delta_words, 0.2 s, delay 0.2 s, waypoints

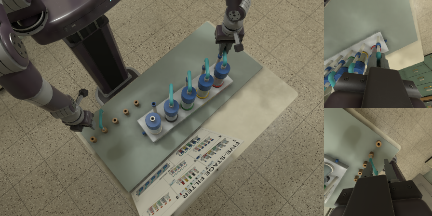R -333 865 228, -1 100 -1, -100 -1 7, 36. L 218 801 521, 1 100 -4, 100 -1 0, 13. Base. Camera 1854, -4 95 32, 100 4 0

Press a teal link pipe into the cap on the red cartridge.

R right 30 down 32 away 20 ccw 7 L down 11 tipnear 1 close 13 B500499500
